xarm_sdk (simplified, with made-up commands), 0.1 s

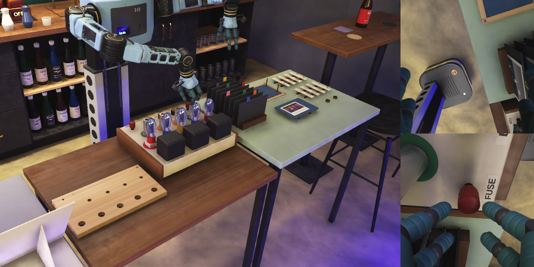R 452 91 125, -1 26 -97, -100 -3 0, 30, tips 19 -23 131, 19 23 131, -19 23 131, -19 -23 131. L 372 400 305, 0 0 -100, 93 -37 0, 112, tips 19 66 131, 19 -66 131, -19 -66 131, -19 66 131. Base. Camera 1570 -1032 952, -57 62 -54, 70 71 7
right.set_servo_cartesian([452.4, 91.5, 125.0, -179.9, 15.0, -88.4])
right.set_gripper_position(231)
right.move_thumb(18.9, -23.4, 130.8)
right.move_index(18.6, 23.2, 131.1)
right.move_middle(-18.6, 22.6, 130.7)
right.move_ring(-18.6, -23.1, 130.7)
left.set_servo_cartesian([372.0, 399.5, 304.8, -179.9, 0.1, 68.0])
left.set_gripper_position(850)
left.move_thumb(18.6, 66.1, 131.0)
left.move_index(18.6, -66.1, 131.0)
left.move_middle(-18.6, -66.1, 131.0)
left.move_ring(-18.6, 66.1, 131.0)
base.move(0.0, 0.0, 0.0)

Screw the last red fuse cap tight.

right.set_servo_cartesian([444.9, 91.1, 118.2, -180.0, 13.1, -63.4])
right.set_gripper_position(230)
right.move_index(18.6, 22.9, 131.0)
right.move_middle(-18.6, 22.8, 130.7)
right.move_ring(-18.6, -22.5, 130.7)
left.set_servo_cartesian([371.9, 399.8, 304.7, -179.9, 0.0, 68.0])
